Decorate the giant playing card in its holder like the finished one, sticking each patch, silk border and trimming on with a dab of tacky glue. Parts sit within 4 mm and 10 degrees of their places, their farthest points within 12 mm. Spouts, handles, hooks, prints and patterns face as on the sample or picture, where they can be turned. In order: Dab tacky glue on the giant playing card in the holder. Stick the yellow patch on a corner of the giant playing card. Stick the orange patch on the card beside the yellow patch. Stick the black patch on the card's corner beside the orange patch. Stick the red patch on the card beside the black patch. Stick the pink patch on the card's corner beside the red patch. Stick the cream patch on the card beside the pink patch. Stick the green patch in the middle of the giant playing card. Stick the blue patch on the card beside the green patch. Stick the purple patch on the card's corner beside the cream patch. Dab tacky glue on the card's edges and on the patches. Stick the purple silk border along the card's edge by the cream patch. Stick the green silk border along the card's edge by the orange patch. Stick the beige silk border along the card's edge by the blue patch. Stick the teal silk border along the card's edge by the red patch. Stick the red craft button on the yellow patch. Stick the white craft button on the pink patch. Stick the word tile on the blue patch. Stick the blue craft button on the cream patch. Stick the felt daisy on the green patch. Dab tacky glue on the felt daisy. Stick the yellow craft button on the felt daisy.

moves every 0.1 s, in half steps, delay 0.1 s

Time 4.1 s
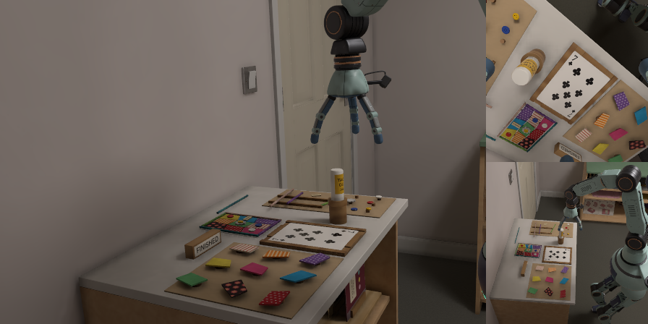C513 R559557544500600501463501407142t500418647i571541647m429541647e599446483

hold
B500499500
B501495500
B503490500
B505485500
B506480500
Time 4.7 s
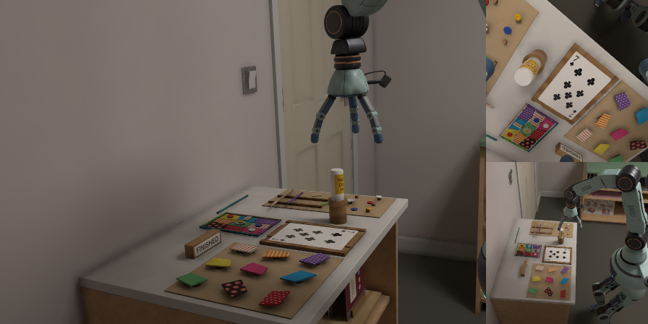C513 R559556546500600501463501407142t500418647i571541647m429541647e599446485

B507476500
B508473500
B509470500
B509467500
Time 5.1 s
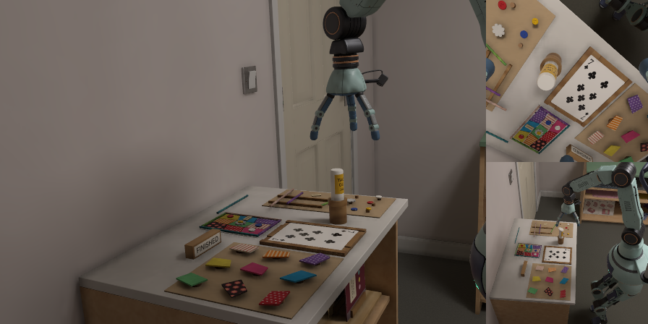C513 R560556558500600501463501407142t500418647i571541647m429541647e600446499

B510465500
B511463500
B511462500
B511462500
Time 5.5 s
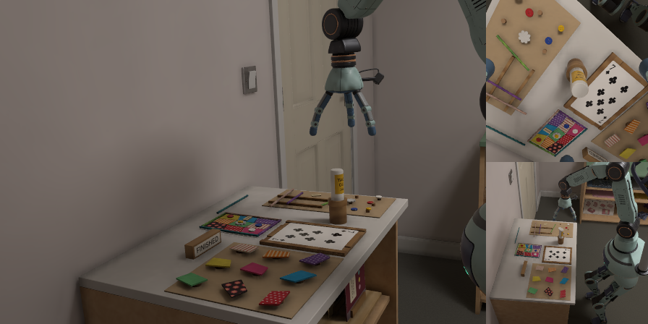C513 R561556574500600501463501407142t500418647i571541647m429541647e602446515

B511464500
B510465500
B509467500
B509470500
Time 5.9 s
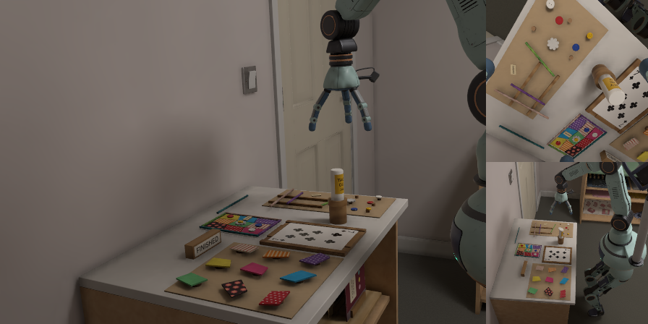C513 R563557591500600501463501407142t500418647i571541647m429541647e604446531

B508472500
B507476500
B506480500
B505485500
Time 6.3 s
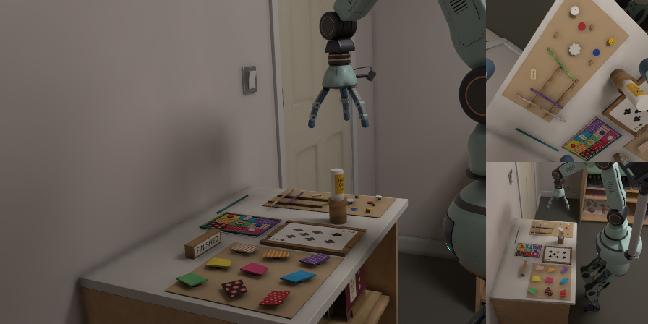C513 R564557603500600500463501407142t500418647i571541647m429541647e604446542

B503489500
B502494500
hold
hold
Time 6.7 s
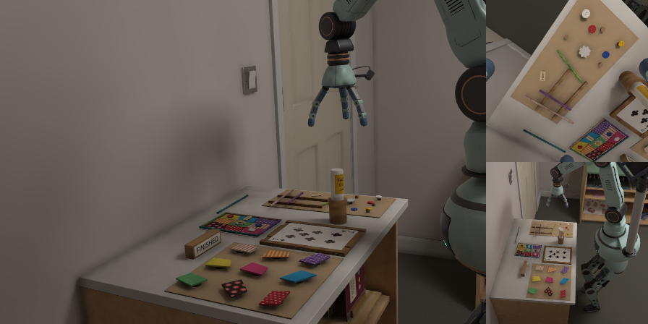C513 R565557607500600500463501407142t500418647i571541647m429541647e605446545

hold
hold
hold
R500498500
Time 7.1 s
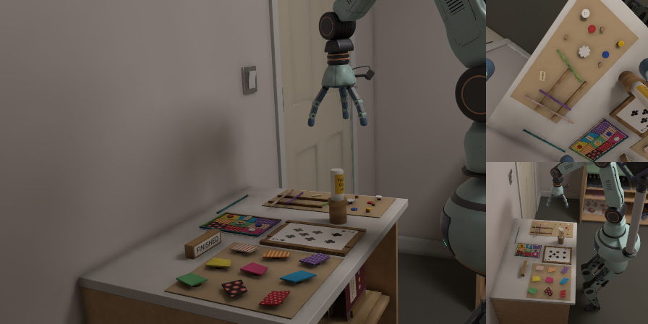C513 R564557607500600501463501407142t500418647i571541647m429541647e605446545

Re503506496
Re505514493
Re508522489
R500496500e510528485
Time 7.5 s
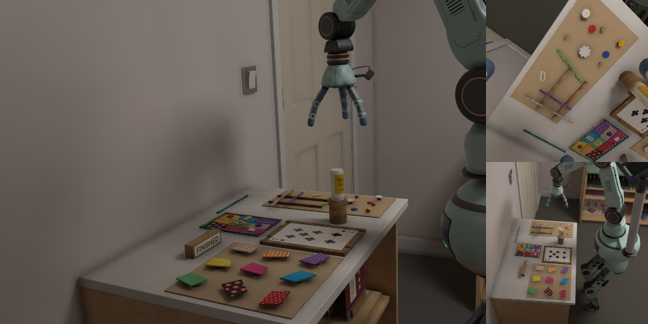C513 R564557607501600501463501407142t500418647i571541647m429541647e606449544

Re510532483
Re510536483
Re510536483
Re510536485
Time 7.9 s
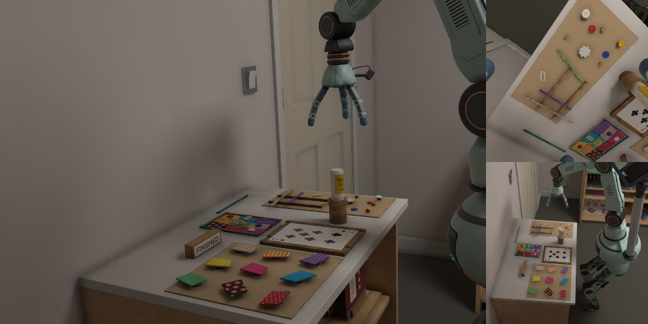C513 R564556607500600501463501407142t500418647i571541647m429541647e607454541

R500500500e508536487
Re508534489
Re505530491
Re505524493
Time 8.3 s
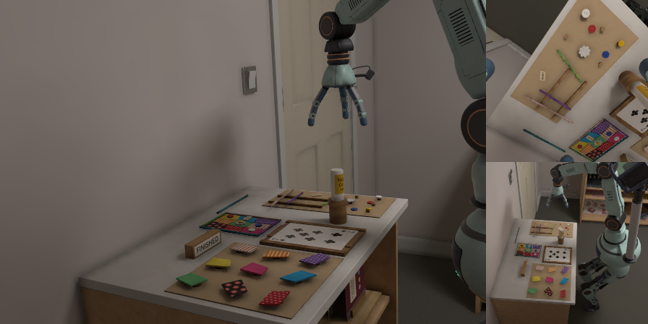C513 R564556607500600501463501407142t500418647i571541647m429541647e609463538

R500502500e503518494
Re503512496
hold
hold
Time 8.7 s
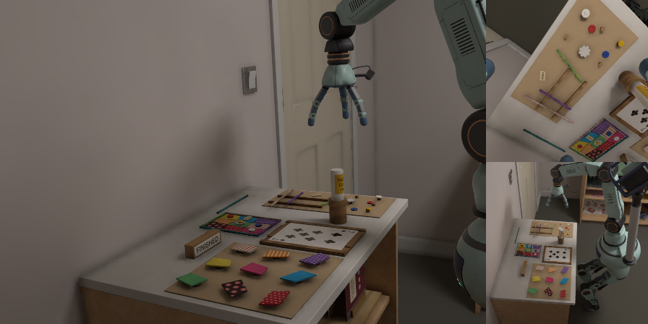C513 R564556607500600501463501407142t500418647i571541647m429541647e610466537

hold
hold
hold
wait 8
R496506483500506500500t500509500i492495500m508495500
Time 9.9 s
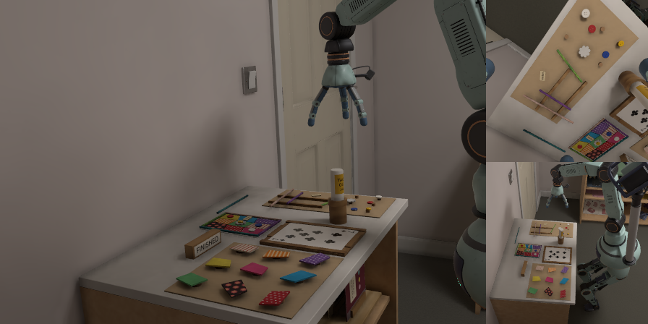C513 R564557607500600501463501407142t500418647i571541647m429541647e610466537

R493512465500516500500t500512500i490494500m510494500
R485518442500526500500t500511500i490495500m510495500
R480524421500534500500t500508499i491495499m509495499
R477528410498538500500t500506500i491495500m509495500
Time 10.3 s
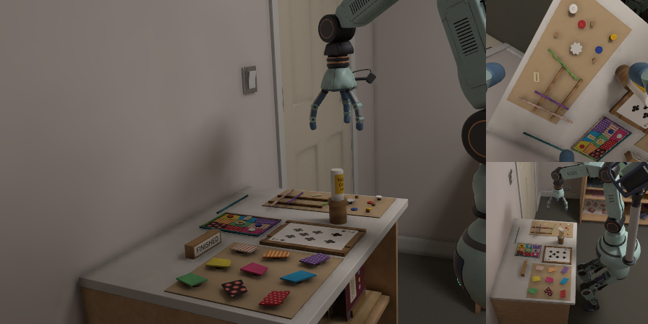C513 R562560597501600501450501413123t500430647i560535647m440535647e612465532

R476530406498542500500t500505500i491494500m509494500
R476530406498542500500t500506500i490494500m510494500
R476530406498540500500t500507500i490494500m510494500
R479530415498538500500t500508500i490495500m510495500
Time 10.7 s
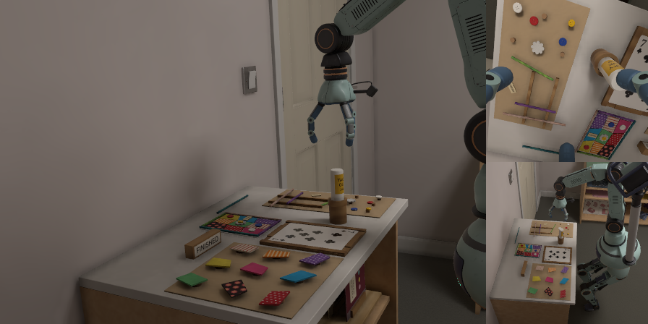C513 R557566577501600501427501432101t500437647i549528647m451528647e616463526

R481532429498532500500t500508500i490494499m510494499
R488534454498522500500t500508500i490494495m510494495
R495536479t500508500i490494491m510494491
R499524494t500509500i490494488m510494488
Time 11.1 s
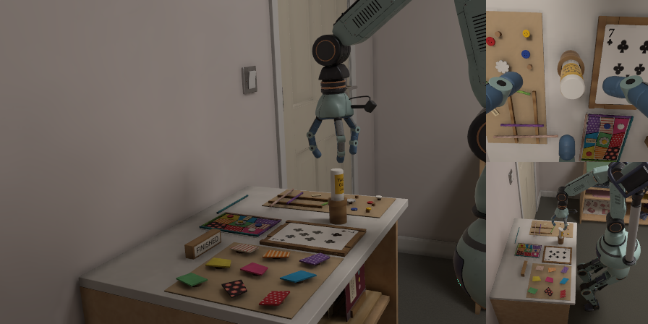C513 R554573564501600500415501448075t500447647i537521644m463521644e616463526

R500508498500502502500t500511496i496498494m504498494
R500500500t500512492i497498495m503498495
R500498500500500500500t500512489
Rt500509495i496498498m504498498
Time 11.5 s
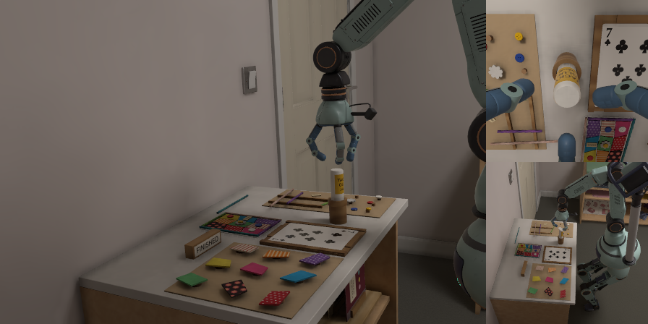C513 R554575563500600500414500449055t500461641i530517635m471517635e616463527

Rt500509499i489494494m511494494
R500504500t500499501i500501500m500501500
R500520500t500500496i501501500m499501500
R500536500i506503503m494503503
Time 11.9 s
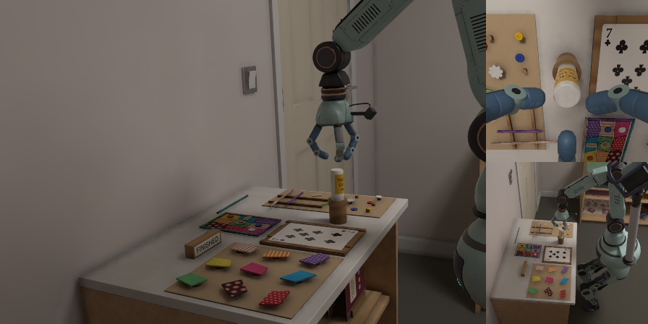C513 R554576563501600500414501449042t500468638i524514632m476514632e615464527

R498548500
R498554500
R498550500
R500542498502500502500
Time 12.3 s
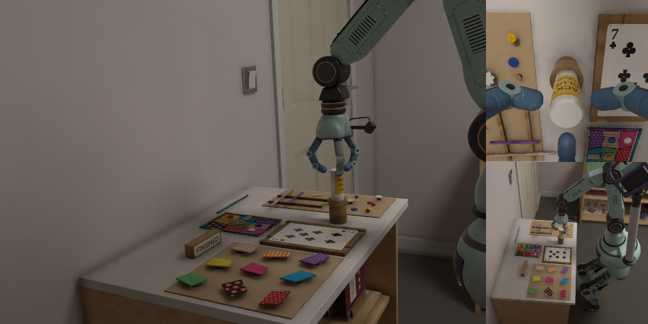C513 R553586563501600500414501449049t500468634i528516634m472516634e608466531

R500524498
R500508500
R500500500
hold
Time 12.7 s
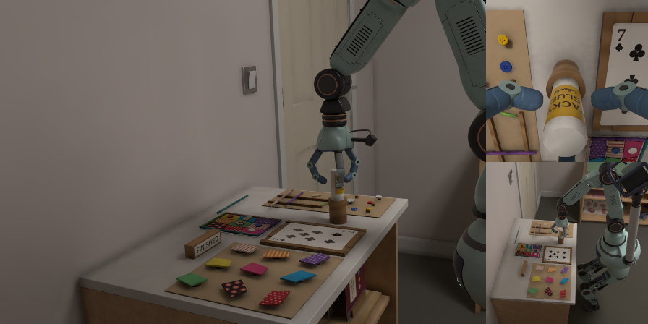C513 R553591563500600500414500449049t500468634i528516634m472516634e607466532

hold
hold
Rt500505499i496498499m504498499
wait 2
Rt500501499i495497499m505497499
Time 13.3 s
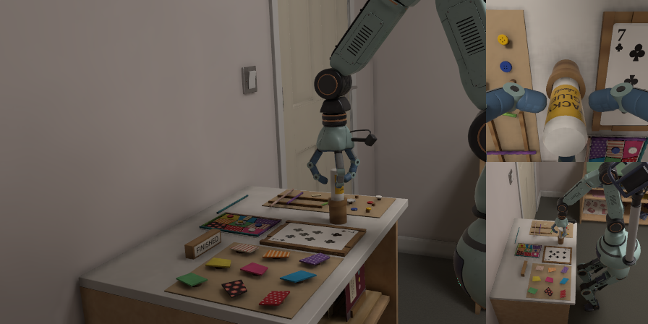C513 R553591563500600500414500449041t500472633i525515633m475515633e607466532

Rt500508499i495497499m505497499
Rt500507500i495497500m505497500
Rt500505500i495497500m505497500
Rt500502500i495497500m505497500
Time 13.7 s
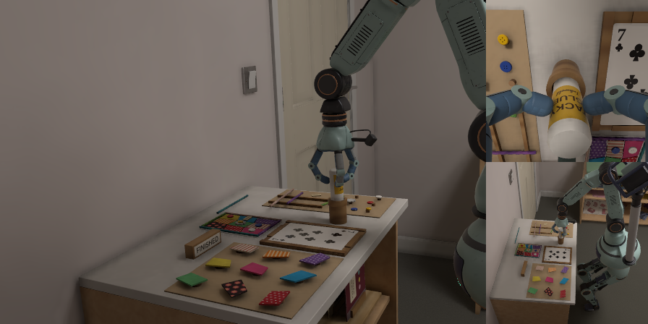C513 R553591563500600500414500449030t500478633i520512633m480512633e607466532

Rt500498500i499499499m501500499
Rt500500498i497498497m503499497
Rt500503497i494497496m506497496
Rt500505497i492496496m507496496
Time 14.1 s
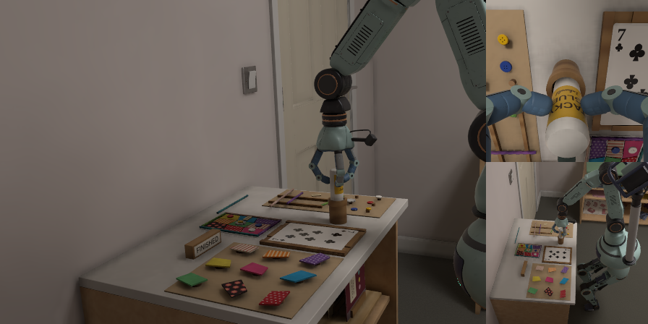C513 R553591563500600500414500449028t500477632i520510632m481511632e607466532

Rt500504498i493497496
hold
hold
R500482500
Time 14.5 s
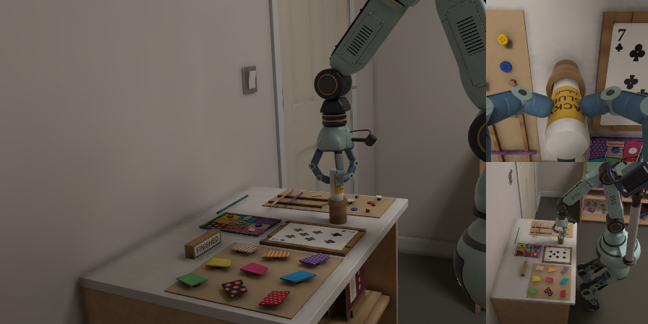C513 R553591563500600500414500449027t500478631i519510632m481510632e607466532

R500462500i494497497
R502446500
R503438496
R500442486
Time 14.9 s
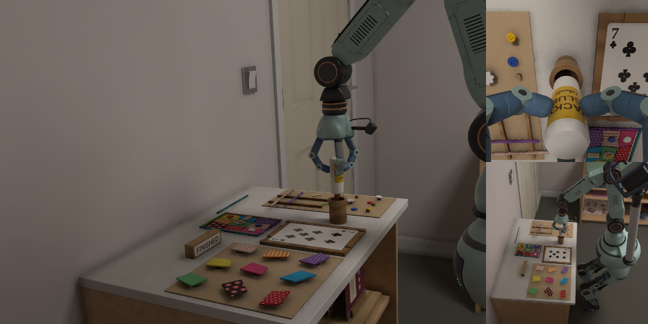C513 R553580563500600501414500449027t500478631i519510632m481510632e614464528

R495456473
R492484453
R490512434
R490538424
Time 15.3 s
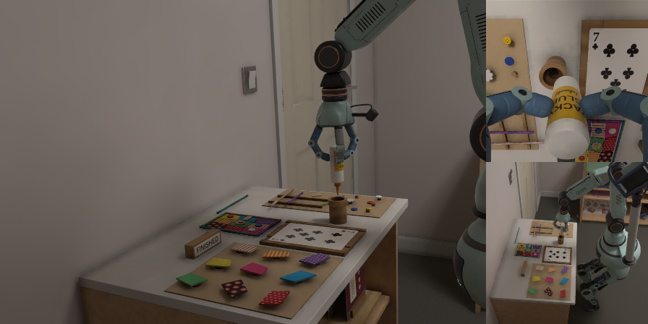C513 R552576553500600501414500449027t500478631i519510632m481510632e618463525

R490552426
R492556438
R494552455
R497542475
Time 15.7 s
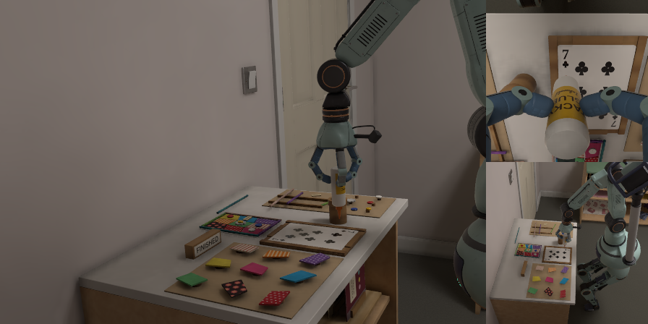C513 R550587540500600501414500449027t500478631i519510632m481510632e612464527

R501532492
R500518498
R500504500
R500490500
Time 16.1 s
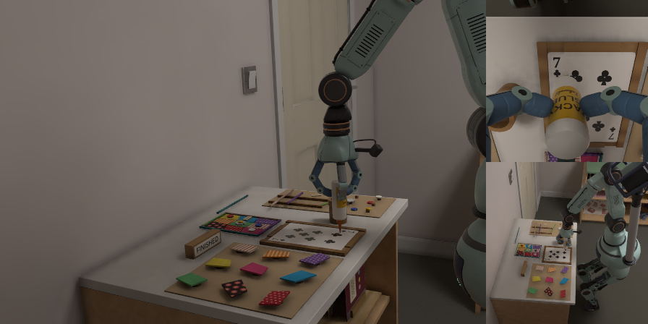C513 R550592538500600500414500449027t500478631i519510632m481510632e609465527

R497482494i494496497
R484486470
R472496450
R477510461
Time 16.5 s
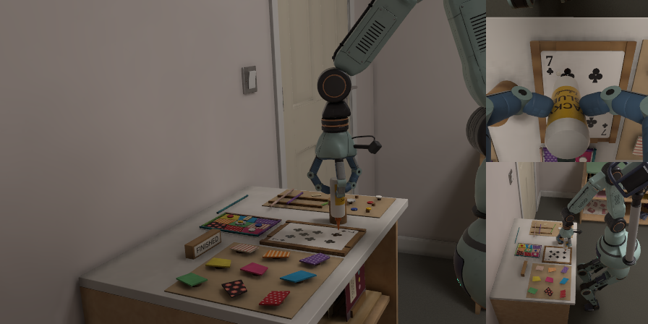C513 R547589532500600501414500449027t500478631i519510632m481510632e609465527

R492518483
R498512498
R500502500
R500490500
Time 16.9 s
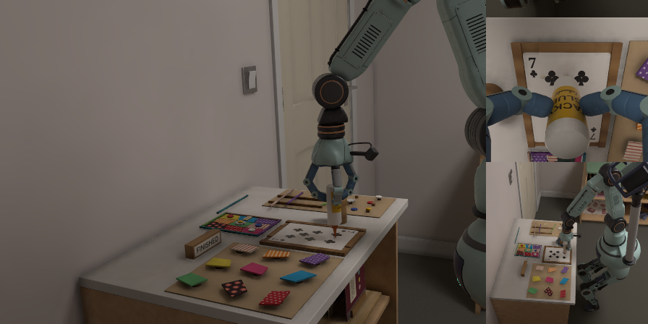C513 R546592530500600500414500449027t500478631i519510632m481510632e606466527

R497482494
R484486470i494496496m505496497
R473496448
R479510459
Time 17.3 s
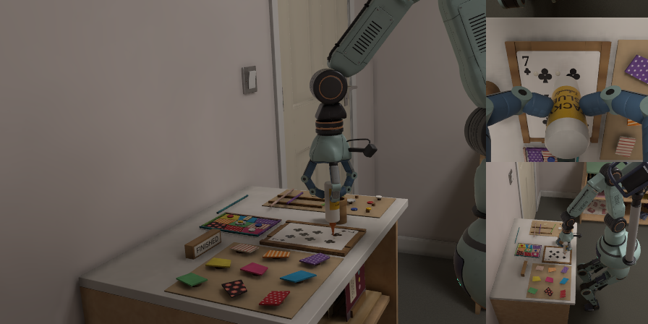C513 R543589524500600501414500449027t500478632i519510632m481509632e606466526

R490518483
hold
hold
R500490502
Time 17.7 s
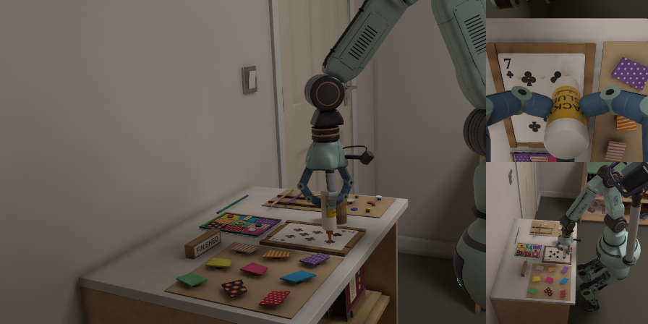C513 R542592522500600500414500449027t500478632i519510632m481509632e603467525

R498482502
R498486502
hold
hold
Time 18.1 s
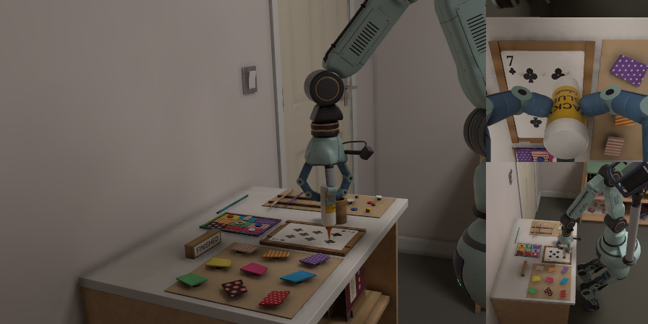C513 R541589522500600500414500449027t500478632i519510632m481509632e605466525

hold
R478492511
R459488521
R450498528
R454510526
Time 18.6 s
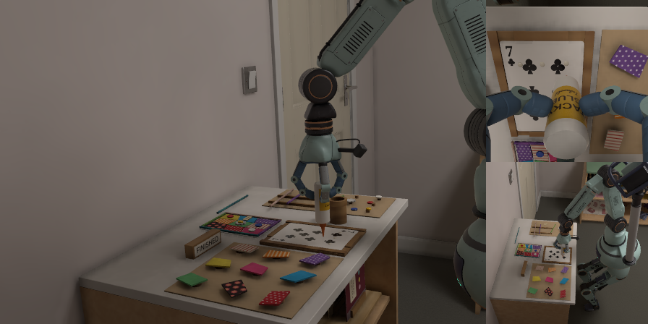C513 R536588525500600500414500449027t500478632i519510632m481509632e600468526

R472518516
R489520507
R498514500
R500504500
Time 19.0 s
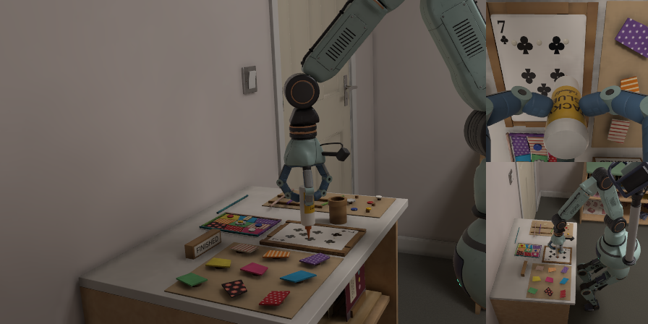C513 R530592528500600500414500449027t500478632i519510632m481509632e595470527

R500490502
R503480506
R516484530
R527496552
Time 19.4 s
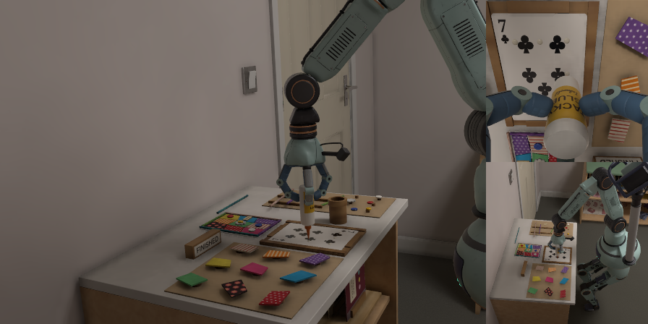C513 R531589530499600500414500449027t500478632i519510632m481509632e598469527

R521510541
R508518517
R500514502
R500502500
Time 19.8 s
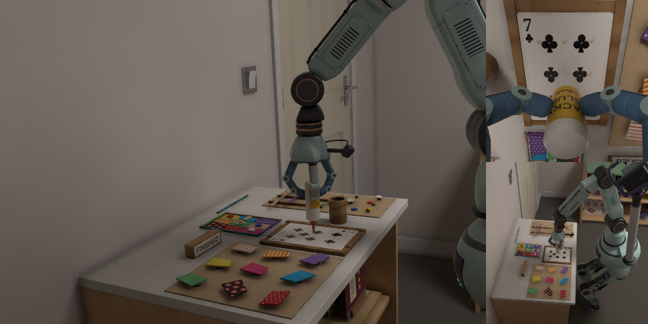C513 R534592537500600500414500449027t500478632i519510632m481509632e598469529

R502490500
R505482507
R514486532
R523496553
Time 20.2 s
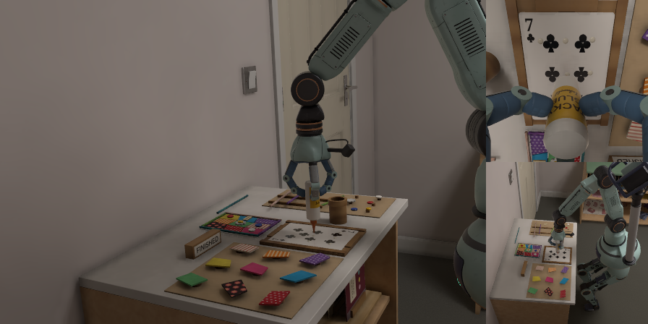C513 R535590538500600500414500449027t500478632i519510632m481509632e600468529

R521508541i495496497
R510518517
R502514502
R498502500
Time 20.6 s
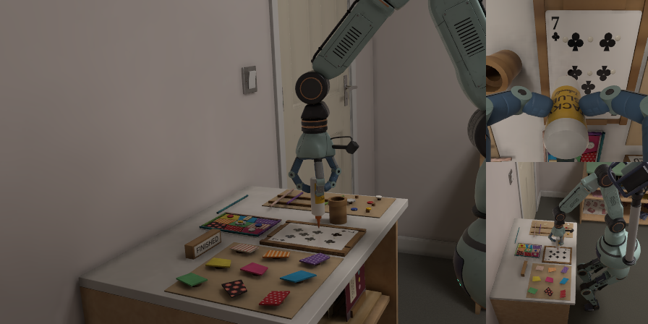C513 R539592545500600500414500449027t500478632i519509632m481509632e600468530

R498490500
R498482502
R498486502
hold
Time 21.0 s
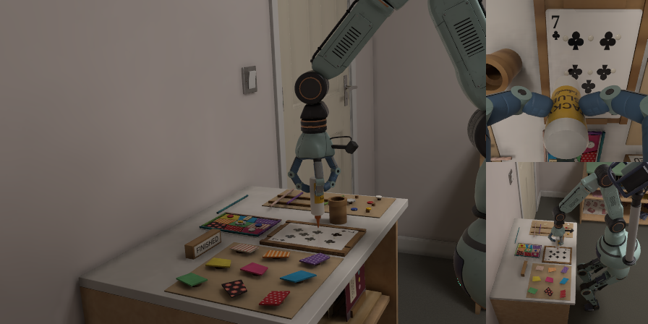C513 R538590545500600500414500449027t500478632i519509632m481509632e601468530

hold
hold
R478492511
R459488523
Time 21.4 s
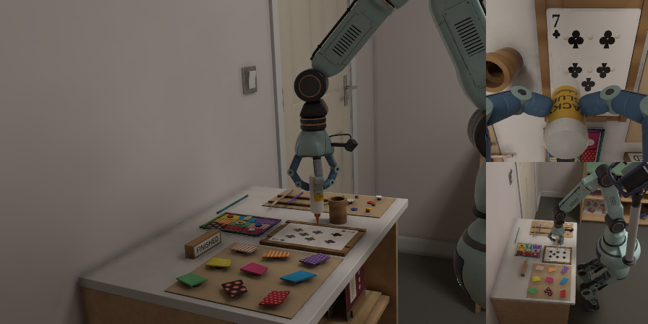C513 R537589546500600500414500449027t500478632i519509632m481509632e600468530

R450498528
R454512526
R472518516
R487520506
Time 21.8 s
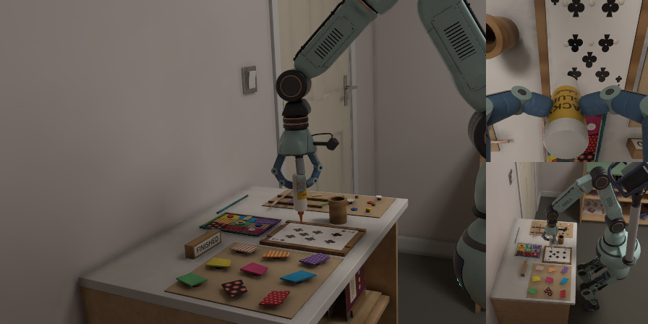C513 R527590551500600500414500449027t500478632i519509632m481509632e592472533

R498512502
R500504500
R500490498
R497482492
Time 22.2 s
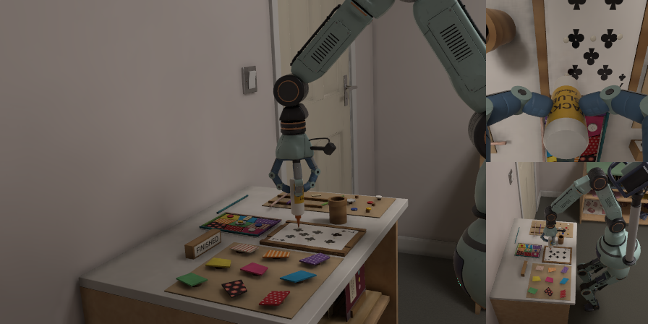C513 R527591551500600500414500449027t500478632i519509632m481509632e592472533

R486486470
R476496452
R479510461
R490518483
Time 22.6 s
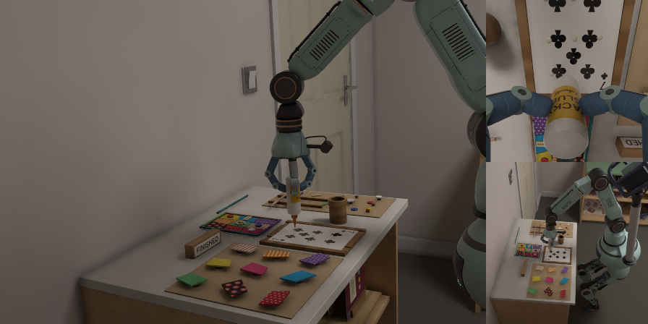C513 R523590544500600501414500449027t500478632i519509632m481509632e590473531

hold
hold
R500490500
R497482494
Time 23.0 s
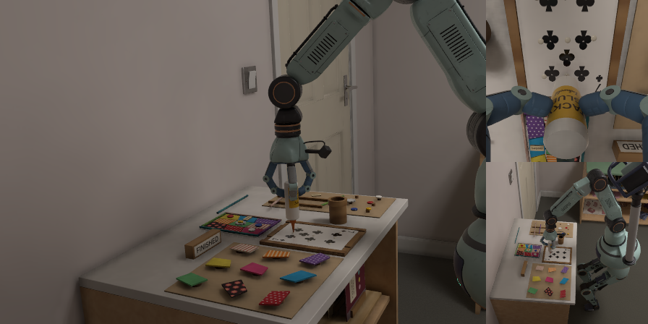C513 R523592543500600500414500449027t500478632i519509632m481509632e589473531

R484486470
R472496450
R479510461
R492518483
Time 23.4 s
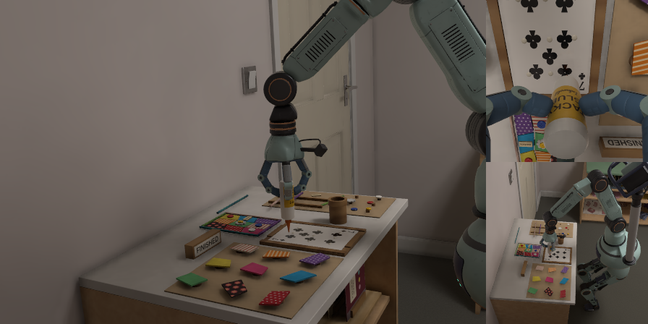C513 R519590536500600501414500449027t500478632i519509632m481509632e588474529

R498514498
R500502500
R500490500
R500482500
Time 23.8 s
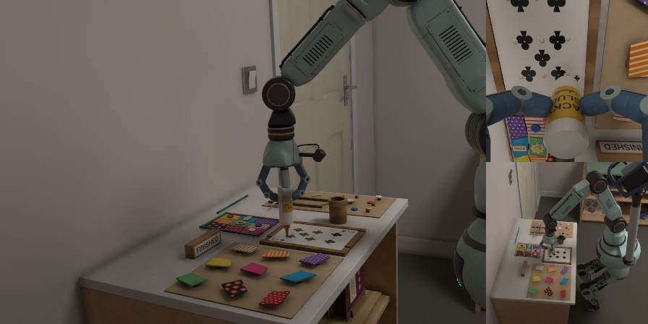C513 R519591535500600500414500449027t500478632i519509632m481509632e587474529

R500486500
R500494500
hold
hold
R509484507t500505497m504496497
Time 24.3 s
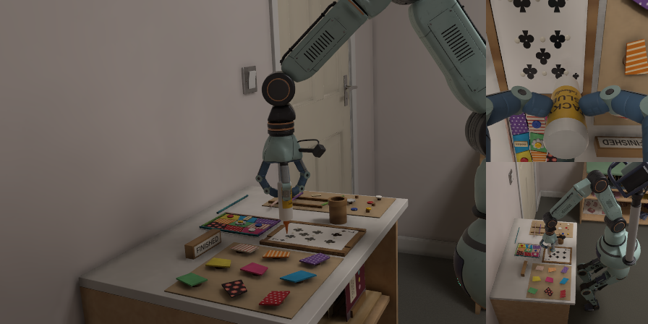C513 R519589535500600500414500449027t500478632i519509632m481509632e588474529

R522470517
R546462536
R568462553
R586460568
